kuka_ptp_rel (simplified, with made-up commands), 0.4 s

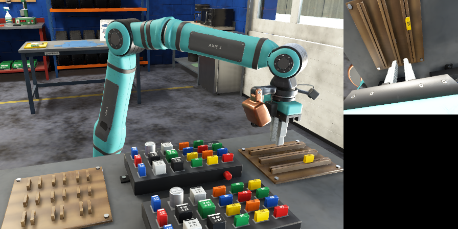R joints -43 10 87 -1 83 129, 572 479 81, 0 -1 -100, 100 7 0, 18. Camera 1283 1 460, -91 22 -36, 23 97 0

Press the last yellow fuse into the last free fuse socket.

PTP_REL {A1 -2.10, A2 6.36, A3 -5.98, A4 0.01, A5 -0.42, A6 2.11}
